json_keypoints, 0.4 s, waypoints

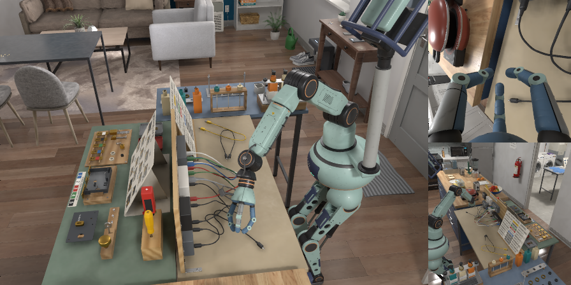R 530 477 973, 28 68 -67, -24 -63 -74, 26, tips 0 -21 147, 18 10 146, -18 11 147. Base. Camera 701 1352 1965, -8 -82 -57, -99 11 -2
{"arm": {"points": [496.2, 394.6, 1053.3, 535.2, 491.2, 989.5, 524.0, 462.3, 955.5], "thumb": [0.0, -20.8, 146.8], "index": [18.2, 10.4, 146.4], "middle": [-18.3, 10.7, 146.6]}, "base": [0.0, 0.0, 0.000]}

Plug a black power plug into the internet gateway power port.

{"arm": {"points": [502.8, 373.8, 1034.2, 491.3, 477.2, 970.4, 495.9, 446.9, 936.7], "thumb": [0.0, -20.9, 146.8], "index": [18.2, 10.5, 146.4]}, "base": [0.2, 0.0, -0.001]}
